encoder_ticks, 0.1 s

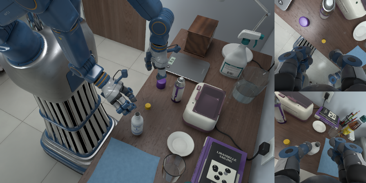R joints -12 51 -9 136 10 -60 51, 490 -101 987, 81 7 -58, 31 -89 33, 37, tips 0 -30 116, 15 29 117, -15 29 117. L joints -42 60 -47 93 29 46 130, 514 70 1014, 0 -1 -100, 76 -65 1, 38, tips 0 31 116, 15 -29 118, -15 -29 118. Torso joints 292. Camera 721 -500 1631, -28 56 -78, 88 47 1
1910,2631,1948,3591,2167,1360,2634,37,0,-30,116,15,29,117,-15,29,117,1568,2733,1515,3104,2378,2570,3526,38,0,31,116,15,-29,118,-15,-29,118,292

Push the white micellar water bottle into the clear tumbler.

1910,2631,1948,3590,2167,1361,2634,37,0,-30,116,15,29,118,-15,29,118,1560,2740,1510,3101,2380,2571,3544,38,0,31,116,15,-30,118,-15,-30,118,292
